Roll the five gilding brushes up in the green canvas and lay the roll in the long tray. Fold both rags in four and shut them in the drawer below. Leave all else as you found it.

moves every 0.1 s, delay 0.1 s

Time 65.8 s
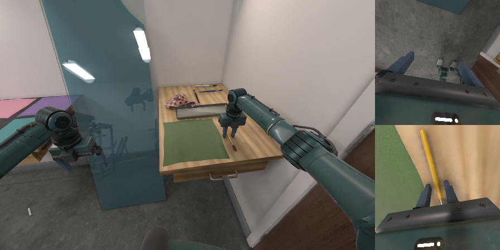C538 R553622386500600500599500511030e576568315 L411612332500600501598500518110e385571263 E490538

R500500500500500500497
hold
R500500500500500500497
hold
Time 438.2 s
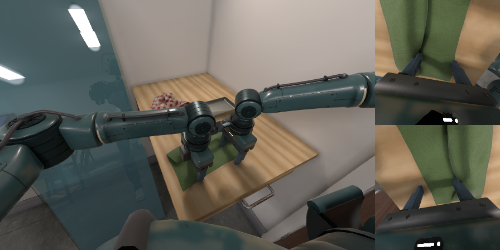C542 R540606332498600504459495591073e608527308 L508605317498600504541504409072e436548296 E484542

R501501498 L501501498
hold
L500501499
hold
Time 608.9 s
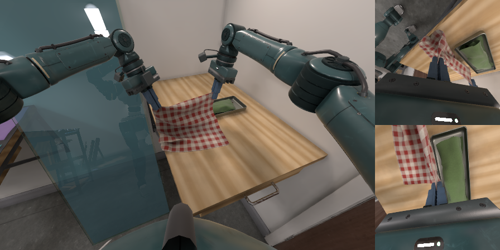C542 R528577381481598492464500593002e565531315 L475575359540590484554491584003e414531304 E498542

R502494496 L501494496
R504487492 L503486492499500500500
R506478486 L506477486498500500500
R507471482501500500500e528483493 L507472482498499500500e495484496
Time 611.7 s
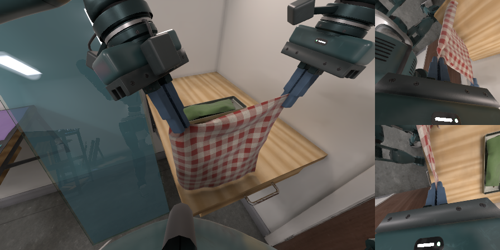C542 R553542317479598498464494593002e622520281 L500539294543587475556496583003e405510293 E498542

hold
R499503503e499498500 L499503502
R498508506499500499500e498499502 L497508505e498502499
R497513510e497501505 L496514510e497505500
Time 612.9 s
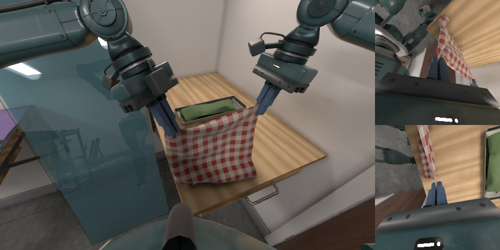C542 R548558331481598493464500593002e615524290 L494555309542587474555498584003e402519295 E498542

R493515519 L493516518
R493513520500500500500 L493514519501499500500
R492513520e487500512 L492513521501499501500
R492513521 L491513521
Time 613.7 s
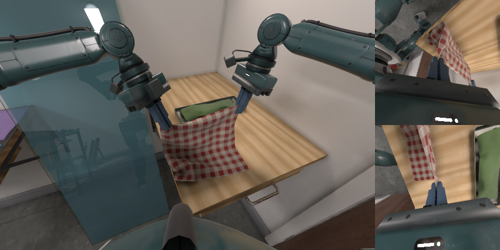C542 R541569348481598492464500593002e605527300 L488567326541588477553497585003e403525297 E498542

R491505523 L491505523502500501500
R491503524 L491504523
R491503524 L491503524502500500500
R491503524 L491503524
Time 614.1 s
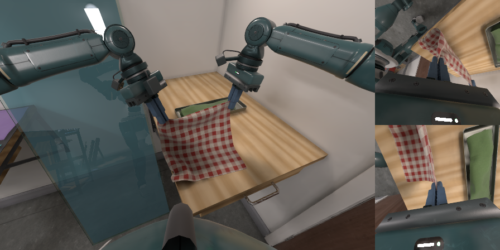C542 R537571358481598492464500593002e596527306 L484569335541589479553496584003e405527299 E498542

R491503523 L490503524502500501500
R491503523 L491504524
R491503524 L491504524502500501500e509499505
R490503524 L491503524e509498504
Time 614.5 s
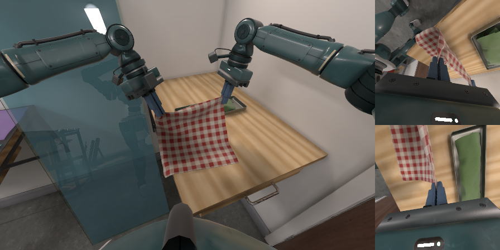C542 R533573368481598492464500593002e586528310 L480570345540590481554494584003e408528301 E498542

R490503524 L490502524502501500500
R491503524 L491503524
R491503524500500500500 L491504524502500501500
R493503520 L493503519
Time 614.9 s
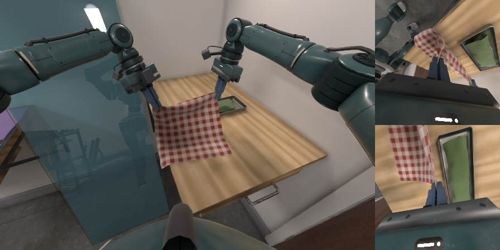C542 R529574378481598492464500593002e571529314 L476571356540590482554493584003e413528303 E498542

R494502514 L494502515
R497501508 L497501508501500500500
hold
L500500500
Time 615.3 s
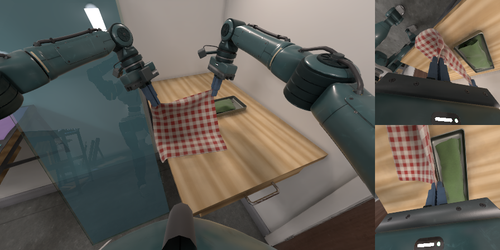C542 R528574382481598492464500593002e562529315 L475572360539590483554492584003e415529304 E498542

hold
hold
hold
R502502498501501500500 L500504498503502501500
R503505494502502501500e529499497 L501508496506503503500
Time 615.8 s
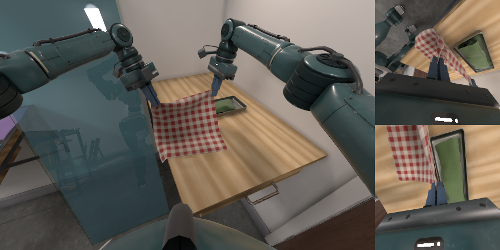C542 R528575381481598493464500593002e564530315 L475572359539591484555491583003e415529304 E498542

R505509489503504502500 L502513493509505504500
R505511485504505502500 L502515491511506505500
R505512484505505502500 L502514488513507505500
R505510484506505502500 L502509488514508505500
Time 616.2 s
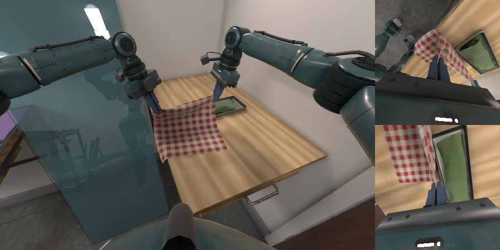C542 R530579376479598500470493595002e581531312 L476578356532595496562482576003e409529301 E498542

R505508483509504503500 L501506487514508506500
R505505482511504503500 L501504487514508506500e487491491
R504503481511504503500 L501504487514509505500e488491491
R503502481511504503500 L501504487514509505500
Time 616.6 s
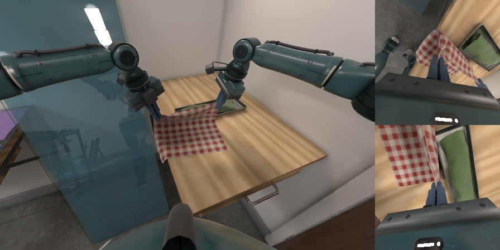C542 R532582370475596514476480595002e593532308 L476580351525596511572474565003e405527299 E498542

R503504482511503503500 L500506487514508506500
R503506483512502502500 L501507487514507507500
R503508483512502502500 L501508486513507506500
R503508483511502502500e521501483 L502508486513507506500
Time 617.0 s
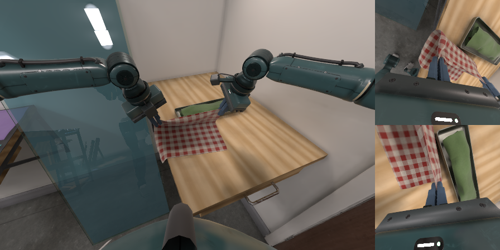C542 R533583362473591531481464591002e606533300 L477582346519594528581469550003e401524295 E498542

R503508483511501502500 L502508485514507506500
R503508484511501502500 L502508485514507506500
R503511484510501502500 L501510485513507507500
R503512485510500502500 L501512486511506507500
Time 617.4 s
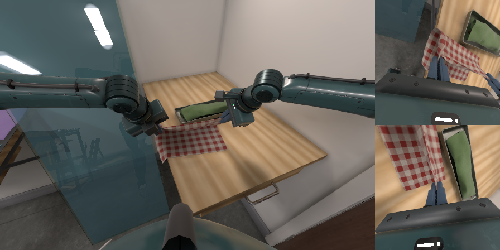C542 R534587354471583547485447584002e615535292 L478586339514588546589469533003e399524294 E498542

R503513486510500502500 L502513486511506507500
R503513486509500502500 L502512485511506506500
R502510489508500502500 L502509488509505505500e507503505
R501507492506500501500 L501507492506503504500e507501505
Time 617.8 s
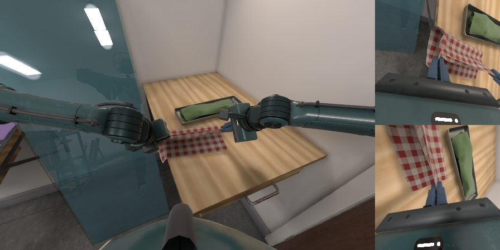C542 R535592349468575558487436576002e620540287 L478591333511581558594472521003e401526296 E498542

R501504496 L501504496503501502500e504500503
R500502498
L499500500500500500500
hold
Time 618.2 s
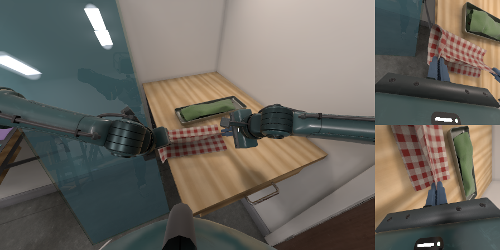C542 R535594347468574559487435575002e621541286 L479592332510579560594473519003e402526296 E498542

hold
R501502499502500500500 L500502498501501501500
R501504497503500501500 L500504496503501502500
R501507495504500501500 L500507494504502503500
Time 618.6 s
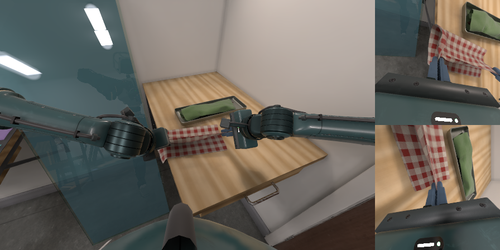C542 R536594347468573561487433573002e621541285 L479593331510579561595474518003e402526296 E498542

R502509494505500501500 L500510492505502504500
R502511493506500501500 L500511491505502505500
R501511492506499501500 L500511491505502506500
R502510493506500501500 L500511493506502505500
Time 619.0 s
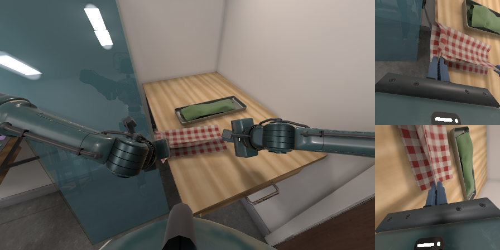C542 R536598344467567566488427568002e623546282 L479597328506574567597480513003e406530300 E498542

R502509493505500501500 L500511493506503504500
R501508495504500501500 L501509494505502503500
R500506496503500501500 L501506496503501502500e508502505
L500504498e504501502
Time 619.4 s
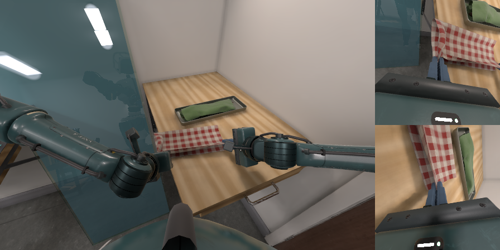C542 R537602342466563570489423563002e624550280 L479602325505570572598483509003e409533302 E498542

R500501499 Le500500500
hold
hold
hold
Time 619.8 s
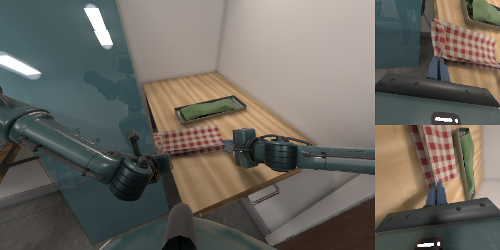C542 R537601341466562570489423563002e624549279 L479601325505570572598484509003e409532302 E498542

hold
hold
hold
R500500500500500500510 L500500500500500500511
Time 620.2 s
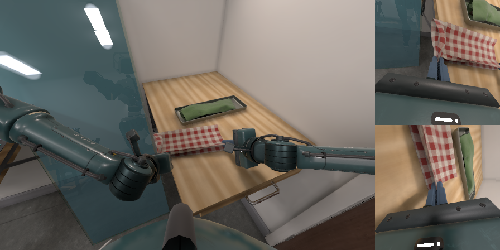C542 R537601341466562570489423563002e624549280 L479601325505570572598484509003e409533302 E498542

R500499500 L500499500
R500497500500500500512 L500499500500500500518
R501496500 L500499500
R502497500500500500504 L499499500500500501513
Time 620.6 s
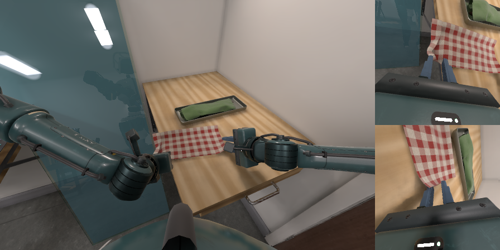C542 R537601341466562570489423563020e624549279 L479601325505570572598484509026e409532302 E498542

R503497501 L499498499
R505497502 L500497497
R511496503 L500495495
R516496503499500499504 L499492493
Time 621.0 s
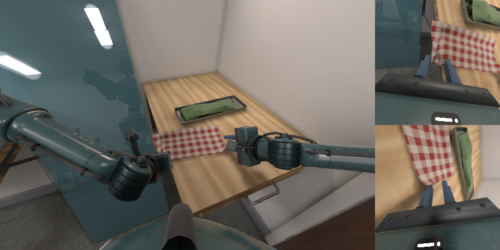C542 R538599342466562570489423563024e625548278 L479600324504570572598484509036e409532302 E498542

R514495504495500498500e504485495 L498490492
R508494506490501497500e499483505 L498490493500501500505
R503492509486501496500 L496489496499504500500
R501493509484501496505 L493489500498507501500
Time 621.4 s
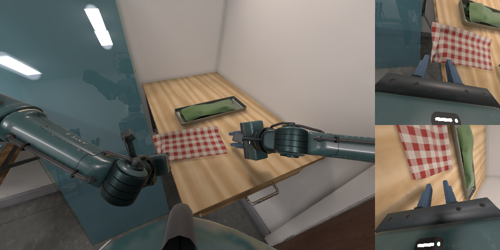C542 R543598345469572562487432572028e626543278 L478596321506570571599485507041e407529300 E498542

R500492509483501495500 L490487503497509501500
R500492508483501495503 L489486504496510502500
R499492507483501495500 L489486505495510502500
R500492507482501495503 L489486505495511502503
